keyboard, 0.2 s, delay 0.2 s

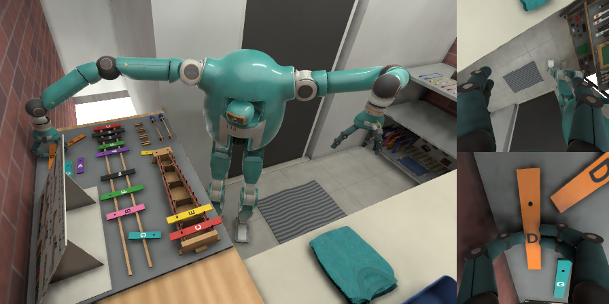R -687 810 855, -7 100 -4, 90 8 42, 19, tips 0 -19 130, 12 17 131, -12 17 131. L 493 566 729, 0 100 0, -100 0 9, 126, tips 0 75 145, 12 -74 147, -12 -74 147. Base. Camera 1646, 5 65 76, 100 -8 0

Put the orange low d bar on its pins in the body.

R> d19 r14 s2 x15
